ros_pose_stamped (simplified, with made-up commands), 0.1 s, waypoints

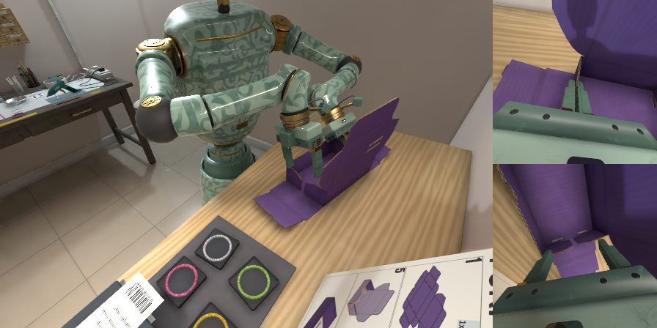R 549 -92 87, 28 0 -96, 96 -2 28, 86. L 583 118 42, 76 -2 -65, -3 -100 0, 3. Base. Camera 830 -464 475, -64 44 -63, 61 79 -7
right_pose: {position: {x: 0.5488, y: -0.0916, z: 0.0869}, orientation: {x: 0.706, y: 0.694, z: 0.101, w: 0.101}}
right_gripper: {position: 0.0858}
left_pose: {position: {x: 0.5830, y: 0.1178, z: 0.0418}, orientation: {x: 0.908, y: -0.012, z: 0.419, w: 0.006}}
left_gripper: {position: 0.0029}
base: {forward: 0.0000, left: 0.0000, turn_left: 0.000}

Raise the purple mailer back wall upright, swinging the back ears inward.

right_pose: {position: {x: 0.5518, y: -0.0918, z: 0.0796}, orientation: {x: 0.704, y: 0.694, z: 0.106, w: 0.104}}
right_gripper: {position: 0.0864}
left_pose: {position: {x: 0.5858, y: 0.1162, z: 0.0322}, orientation: {x: 0.913, y: -0.012, z: 0.409, w: 0.006}}
left_gripper: {position: 0.0039}
base: {forward: 0.0003, left: 0.0004, turn_left: -0.001}
